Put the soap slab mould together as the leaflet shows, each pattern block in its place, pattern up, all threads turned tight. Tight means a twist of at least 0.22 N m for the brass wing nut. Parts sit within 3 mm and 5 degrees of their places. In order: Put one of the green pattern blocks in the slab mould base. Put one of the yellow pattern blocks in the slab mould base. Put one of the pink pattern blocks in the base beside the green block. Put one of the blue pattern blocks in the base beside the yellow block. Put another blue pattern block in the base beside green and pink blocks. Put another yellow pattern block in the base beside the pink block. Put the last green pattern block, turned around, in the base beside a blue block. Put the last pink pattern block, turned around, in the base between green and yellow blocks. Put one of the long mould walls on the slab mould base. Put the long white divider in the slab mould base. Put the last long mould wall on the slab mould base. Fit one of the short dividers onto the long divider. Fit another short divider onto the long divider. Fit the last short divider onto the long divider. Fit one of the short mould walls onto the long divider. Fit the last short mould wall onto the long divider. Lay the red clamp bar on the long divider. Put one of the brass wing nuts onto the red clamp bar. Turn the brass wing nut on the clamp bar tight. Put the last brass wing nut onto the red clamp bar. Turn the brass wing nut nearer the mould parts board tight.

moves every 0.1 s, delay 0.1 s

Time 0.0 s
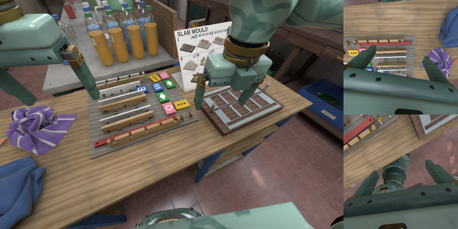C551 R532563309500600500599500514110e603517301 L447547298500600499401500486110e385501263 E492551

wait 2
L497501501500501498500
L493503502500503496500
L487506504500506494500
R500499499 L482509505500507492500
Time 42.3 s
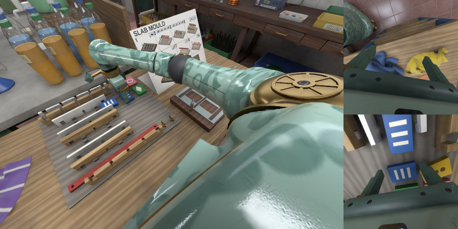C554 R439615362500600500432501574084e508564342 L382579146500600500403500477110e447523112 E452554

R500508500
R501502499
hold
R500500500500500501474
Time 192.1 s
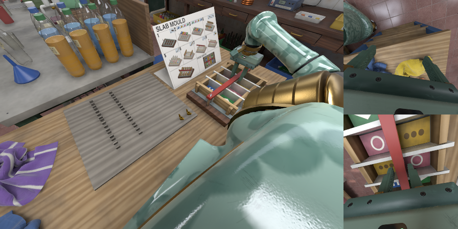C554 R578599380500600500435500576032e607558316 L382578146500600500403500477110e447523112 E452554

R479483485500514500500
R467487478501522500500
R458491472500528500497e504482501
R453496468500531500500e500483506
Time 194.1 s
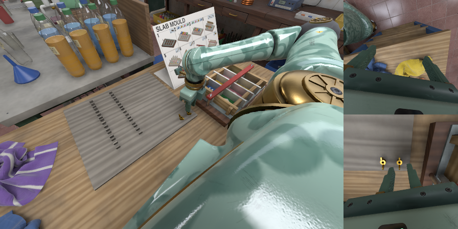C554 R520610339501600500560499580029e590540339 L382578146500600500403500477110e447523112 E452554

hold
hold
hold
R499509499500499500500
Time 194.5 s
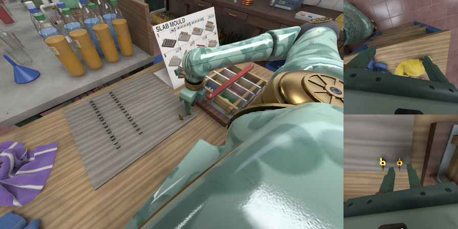C554 R520610340501600500560500580029e590540339 L382578146500600500403500477110e447523112 E452554

R498519499500498500500
R498522499
R499519500
R500511500
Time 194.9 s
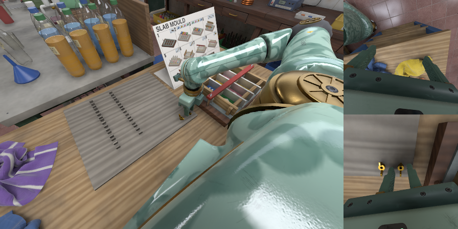C554 R519619339501600500559500581029e587540341 L382578146500600500403500477110e447523112 E452554

hold
R501500499500500501500
R501499500500500501471
R500499500
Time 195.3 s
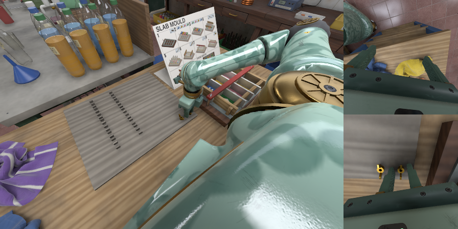C554 R519620339500600500559500581024e588541341 L382578146500600500403500477110e447523112 E452554

hold
hold
hold
hold
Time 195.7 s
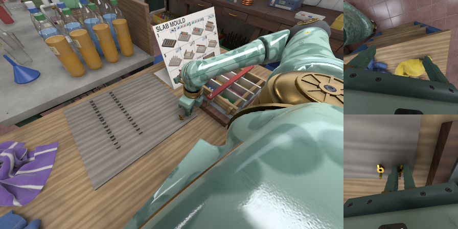C554 R519619339500600500559500581013e588541341 L382578146500600500403500477110e447523112 E452554

R500489500
R500476500
R500463500
R500455501
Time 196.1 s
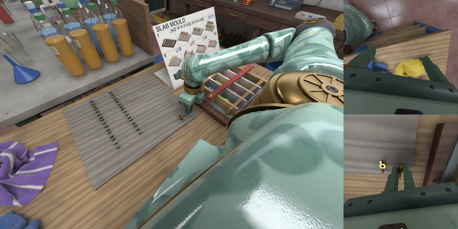C554 R519610339500600500558500581013e590540339 L382578146500600500403500477110e447523112 E452554

R502455503500498499500
R506460507499495499500
R513466515499490500500
R520473522500485500500e515505487 Le500499500
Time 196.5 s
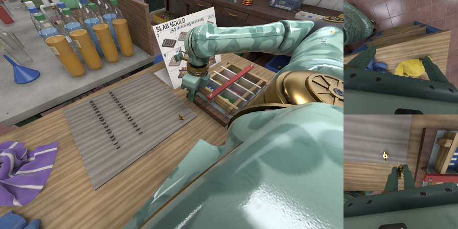C554 R522593343500600500552500586013e594538336 L382579146500600500403500477110e447523112 E452554

R528480524500480499500e517509483
R535486524500475499500e519511480
R541492524500472499500e520512476
R544497524500470499500e519515475
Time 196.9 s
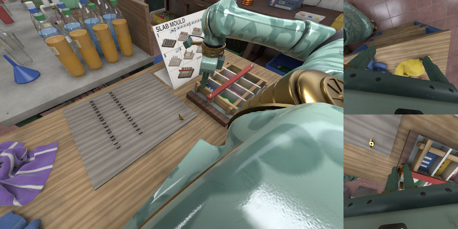C554 R536586353500600500519500598013e603543327 L382579146500600500403500477110e447523112 E452554

R546499527500468499500e515514478
R546500530499467499500e510515483
R546500531499467499500e506514488
R546500532500467499500e503515491
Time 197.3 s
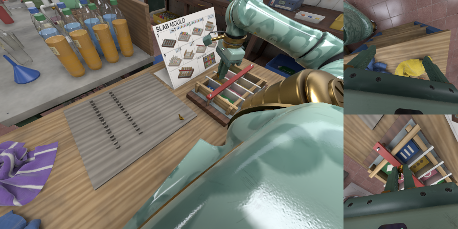C554 R555586365500600499471501596013e607549319 L382578146500600500403500477110e447523112 E452554

R546500532501467499500e502509494
R546500532500467499500e500503499
R547501532500467499500e498501503
R546500533500467500500e496500506
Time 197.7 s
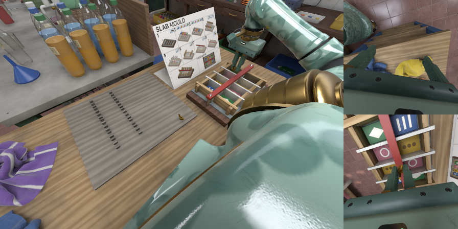C554 R575586379500600499429501570013e607552319 L382579146500600500403500477110e447523112 E452554

R546500532501467499500
R545500532501468499500
R543503530500470499500
R539506527500472499500
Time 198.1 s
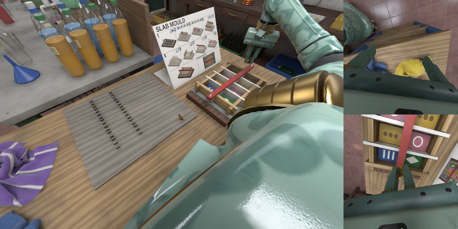C554 R593587393499600499405500530013e603552325 L382579146500600500403500477110e447523112 E452554

R531509521501478499500
R522511515501484499500
R513511509501491499500
R505508504
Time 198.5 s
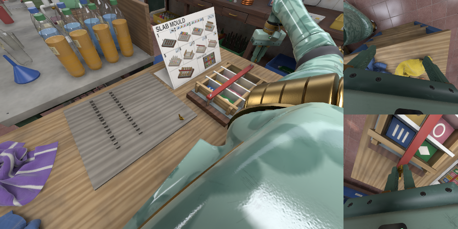C554 R603591400500600500400500506013e599550329 L382578146500600500403500477110e447523112 E452554

R501505501
R501503500
R500502500
hold
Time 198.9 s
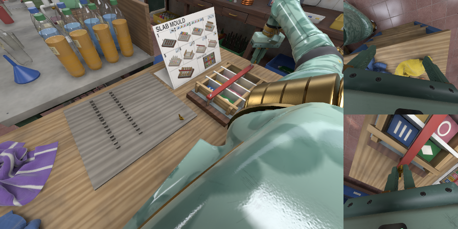C554 R603593400500600500400500505013e599551329 L382579146500600500403500477110e447523112 E452554

hold
hold
R501500501
R501501503
R501502505
